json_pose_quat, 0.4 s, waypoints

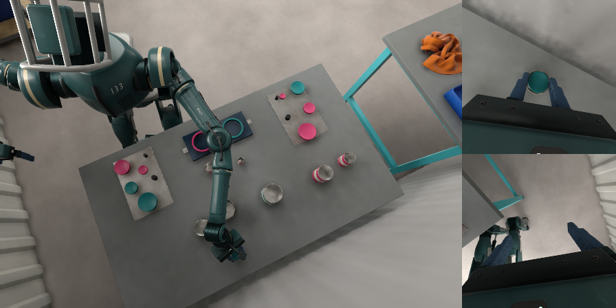R 281 -399 168, 0 0 -100, 0 -100 0, 110. L 705 413 89, 43 30 -85, 57 -82 0, 40. Base. Camera 590 399 1146, -25 3 -97, 9 100 0
{"right": {"position": [0.281, -0.399, 0.168], "rotation": [0.000, -1.000, 0.000, 0.000], "gripper": 0.110}, "left": {"position": [0.705, 0.413, 0.089], "rotation": [0.083, -0.917, -0.288, -0.262], "gripper": 0.040}, "base": [0.000, 0.000, 0.000]}

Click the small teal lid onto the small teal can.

{"left": {"rotation": [0.084, -0.917, -0.290, -0.260], "gripper": 0.055}}
